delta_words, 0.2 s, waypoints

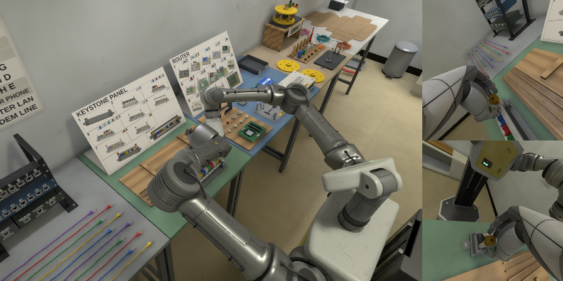R 67 899 846, -2 100 -1, 24 -1 -97, 29, tips 15 28 134, 26 73 136, 7 73 135, -11 44 71. L -84 903 663, 0 100 0, 76 0 65, 30, tips 15 -28 134, 26 -73 135, 7 -73 135, -11 -43 72. Base. Camera 995, 3 71 71, 100 -5 0

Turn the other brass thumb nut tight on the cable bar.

R right 1 down 1 away 1 tipaway 1 ccw 16 tipright 1 close 1t500500500m500500500r500500499 L up 2 ccw 16 close 1t500500500i501500500r500500500 B500500500
